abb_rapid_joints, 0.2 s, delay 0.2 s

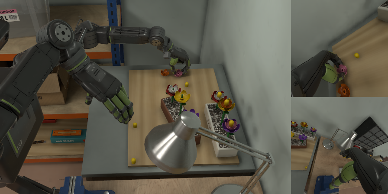R joints 146 21 -95 92 -74 100 -97, 401 -50 396, 0 0 -100, 97 -25 0, 96, tips 15 -12 123, 21 106 124, 4 106 125, -13 107 122, -28 104 102. L joints 71 67 -66 69 67 -58 22, 576 543 36, 0 1 -100, -95 -31 0, 24, tips 15 -27 124, 24 -67 125, 6 -65 125, -10 -41 61, -21 -40 55. Torso joints 382. Base. Camera 567 -610 998, -9 71 -70, 99 13 0
T_ROB_R: MoveAbsJ [146.3,20.5,-94.9,92.0,-74.2,99.6,-97.4], vmax, fine, tool0;
T_ROB_R: g_MoveTo 96.0;
T_ROB_R: Set_thumb [15.0,-12.0,123.1];
T_ROB_R: Set_index [21.1,105.6,124.2];
T_ROB_R: Set_middle [3.9,106.3,125.3];
T_ROB_R: Set_ring [-12.5,106.7,121.6];
T_ROB_R: Set_little [-28.2,104.4,102.2];
T_ROB_L: MoveAbsJ [70.7,66.7,-65.8,68.9,67.2,-58.2,21.9], vmax, fine, tool0;
T_ROB_L: g_MoveTo 23.6;
T_ROB_L: Set_thumb [14.6,-27.3,124.1];
T_ROB_L: Set_index [23.9,-66.7,125.4];
T_ROB_L: Set_middle [6.4,-65.2,125.0];
T_ROB_L: Set_ring [-10.3,-40.8,61.2];
T_ROB_L: Set_little [-21.3,-40.1,55.3];
Set_torso [382.0];
Set_base [0.0,0.0,0.0];

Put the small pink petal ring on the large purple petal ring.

T_ROB_R: MoveAbsJ [146.2,20.6,-94.9,92.0,-74.2,99.5,-97.4], vmax, fine, tool0;
T_ROB_L: MoveAbsJ [76.3,65.5,-63.8,70.4,66.8,-66.5,21.2], vmax, fine, tool0;
T_ROB_L: g_MoveTo 19.4;
T_ROB_L: Set_thumb [15.7,-30.4,123.4];
T_ROB_L: Set_index [23.4,-64.8,125.0];
T_ROB_L: Set_middle [6.3,-64.8,125.5];
T_ROB_L: Set_ring [-10.5,-41.1,61.1];
T_ROB_L: Set_little [-20.6,-39.6,55.3];
Set_base [0.0,0.1,0.0];
